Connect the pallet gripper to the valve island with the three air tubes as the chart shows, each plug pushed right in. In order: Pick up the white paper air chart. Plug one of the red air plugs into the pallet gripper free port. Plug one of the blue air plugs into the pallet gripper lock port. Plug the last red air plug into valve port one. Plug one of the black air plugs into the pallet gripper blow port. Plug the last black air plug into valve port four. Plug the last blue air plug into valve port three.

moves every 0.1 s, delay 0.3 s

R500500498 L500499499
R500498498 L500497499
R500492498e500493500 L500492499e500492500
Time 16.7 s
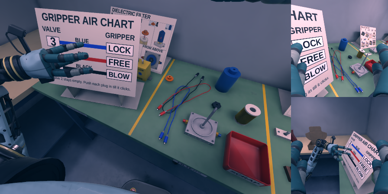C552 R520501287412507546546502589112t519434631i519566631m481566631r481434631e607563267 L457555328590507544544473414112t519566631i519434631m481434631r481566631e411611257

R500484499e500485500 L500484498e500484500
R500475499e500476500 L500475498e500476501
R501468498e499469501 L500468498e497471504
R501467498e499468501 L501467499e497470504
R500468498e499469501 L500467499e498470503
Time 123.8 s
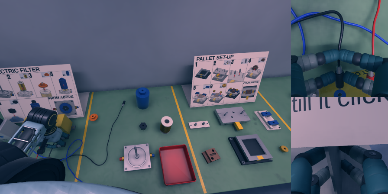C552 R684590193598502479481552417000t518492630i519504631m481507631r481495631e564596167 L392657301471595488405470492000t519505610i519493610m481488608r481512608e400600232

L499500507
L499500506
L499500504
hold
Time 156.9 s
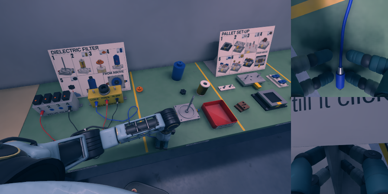C552 R684590193598502479481552417000t519491630i519504631m481507631r481495631e563596167 L520668311492600501510499600015t519515609i519484609m481485608r481516608e452612285

Lt500495500i500505500
Lt500495500i500505500
Lt500495500i500505500r500502501
Lt500495500i500505500
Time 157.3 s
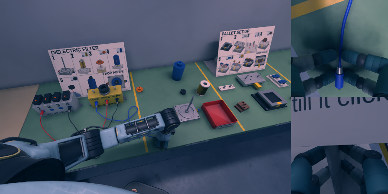C552 R684590193598502479481552417000t519491630i519504631m481507631r481495631e563596167 L520668311492600501510499600003t519509609i519490609m481487609r481513609e452612285

Lt500495499i500506499
Li500507498
Lt500498498i500505498r500501501
Lt500496496i500505495m500503499r500497499
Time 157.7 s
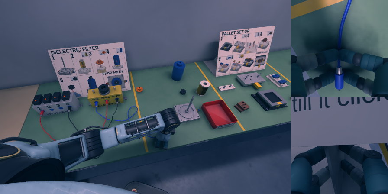C552 R684590193598502479481552417000t519491630i519504631m481507631r481495631e563596167 L520668311492600501510499600000t519505610i519492611m481486608r481514608e452612285

Lt500494495i500508493m500506497r500494497
Lt500492494i500510492m500508496r500492496
hold
hold
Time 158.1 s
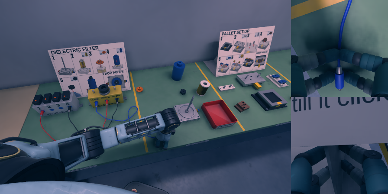C552 R684590193598502479481552417000t519491630i519504631m481507631r481495631e563596167 L520668311492600501510499600000t519505611i519493611m481486608r481514608e452612286

L499498500
L498494500
L493483503
L486472506500499499500m500506496
L471464510502497496500
L457461513504492493500e454501498
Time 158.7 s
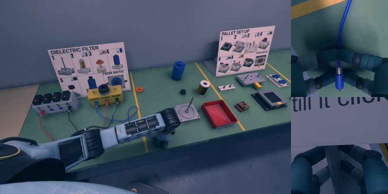C552 R684590193598502479481552417000t519491630i519504631m481507631r481495631e563596166 L520668311492600501510499600000t519504610i519493611m481487608r481512608e452612285

L443464513507485489500e438502487
L434470511508478486500
L427476508508471487500
L421480505506467490500
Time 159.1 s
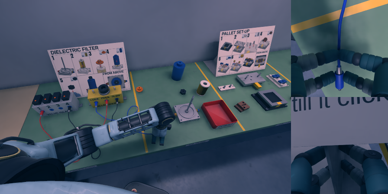C552 R684590193598502479481552417000t519491630i519504631m481507631r481495631e563596166 L513658314495600503507497600000t519504610i519493611m481487608r481512608e443611286

L417483504502466495500e432483466
L414485504499466498500e439478467
L412488504497466501500e444474467
L411491504496466502500e448470467
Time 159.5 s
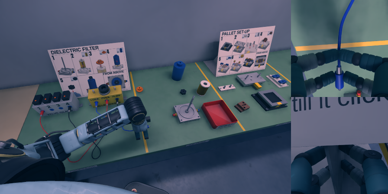C552 R684590192598502479481552417000t519491630i519504631m481507631r481495631e564596166 L493650317508599512478490597000t519504610i519493611m481488608r481512608e421611278

L411494504497467502500e453467465
Ri500473481m500466475r500528481 L411496505498467502500e460467461
L411498506500467502500e469471456
L411501507502466502500e480479453
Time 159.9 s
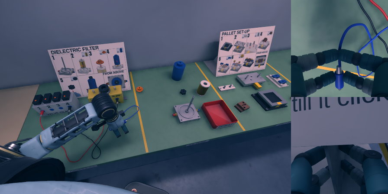C552 R684590192598502479481552417000t519491630i519504631m481507631r481495631e564596167 L466646318506599512444493583000t519504610i519493611m481488608r481512608e402603267

L410504508503465501500e490488453
L410507509504465500500
L412510511502464499500
L416513512498463496500
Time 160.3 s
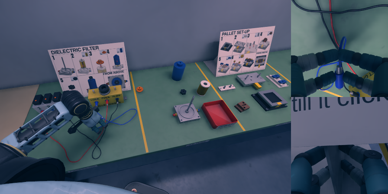C552 R684590192598502479482552417000t519491630i519504630m481507631r481495631e564596167 L442645320502599512422494562000t519504610i519493611m481488608r481512608e391594253

L424514514492464492500
L434516515488466488500
L444516517485472486500
L454517517485479487500i500511492
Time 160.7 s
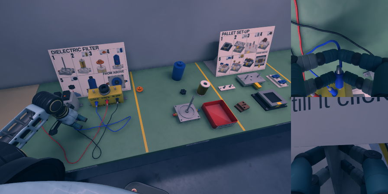C552 R684590193598502479481552417000t519491630i519504630m481507631r481495631e564596167 L412648324499599514403496523000t519504610i519493611m481488607r481512608e391593243

L464516517489486490500
L472515515494492494500
L481512512497496497500
L488509508
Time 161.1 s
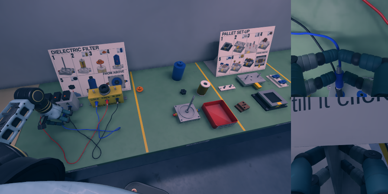C552 R684590192598502479481552417000t519491630i519504630m481507631r481495631e564596167 L393653328511599500401511491000t519504610i519493611m481488607r481512608e391594252

hold
hold
hold
L499500500
